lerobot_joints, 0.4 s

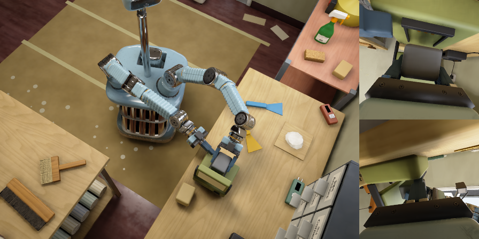R joints -48 70 17 38 -48 12 21, 570 458 66, 55 81 -19, -83 56 0, 0. L joints 51 28 42 48 7 62 -54, 642 500 116, 81 -32 -50, 37 93 0, 70. Torso joints 244. Camera 1085 338 1395, -44 -4 -90, -16 99 4
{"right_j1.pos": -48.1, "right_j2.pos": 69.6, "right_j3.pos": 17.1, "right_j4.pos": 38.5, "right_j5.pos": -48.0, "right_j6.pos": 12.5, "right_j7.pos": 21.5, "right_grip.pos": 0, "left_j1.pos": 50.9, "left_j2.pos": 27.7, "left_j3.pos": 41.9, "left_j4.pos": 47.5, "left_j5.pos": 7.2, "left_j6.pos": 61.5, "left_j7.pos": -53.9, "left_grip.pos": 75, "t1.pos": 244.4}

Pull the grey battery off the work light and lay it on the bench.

{"right_j1.pos": -47.8, "right_j2.pos": 68.5, "right_j3.pos": 18.0, "right_j4.pos": 39.3, "right_j5.pos": -47.6, "right_j6.pos": 14.1, "right_j7.pos": 20.6, "right_grip.pos": 0, "left_j1.pos": 51.8, "left_j2.pos": 26.7, "left_j3.pos": 42.1, "left_j4.pos": 48.9, "left_j5.pos": 7.8, "left_j6.pos": 61.0, "left_j7.pos": -53.8, "left_grip.pos": 64, "t1.pos": 244.3}
